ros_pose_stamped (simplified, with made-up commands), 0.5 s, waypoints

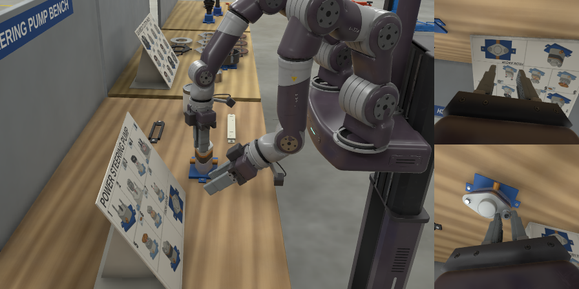R 458 -19 107, 0 0 -100, -50 86 0, 22. L 414 247 148, 75 -13 -65, 17 99 0, 45. Base. Camera 394 1160 729, 1 -89 -46, -100 -3 2
right_pose: {position: {x: 0.4582, y: -0.0191, z: 0.1067}, orientation: {x: -0.261, y: 0.965, z: 0.001, w: 0.002}}
right_gripper: {position: 0.0219}
left_pose: {position: {x: 0.4137, y: 0.2470, z: 0.1482}, orientation: {x: 0.077, y: 0.905, z: -0.037, w: 0.417}}
left_gripper: {position: 0.0455}
base: {forward: 0.0000, left: 0.0000, turn_left: 0.000}

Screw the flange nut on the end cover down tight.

right_pose: {position: {x: 0.4553, y: -0.0166, z: 0.1074}, orientation: {x: -0.496, y: 0.868, z: 0.000, w: 0.004}}
left_pose: {position: {x: 0.4135, y: 0.2468, z: 0.1484}, orientation: {x: 0.077, y: 0.905, z: -0.037, w: 0.417}}
base: {forward: 0.0001, left: -0.0001, turn_left: 0.000}
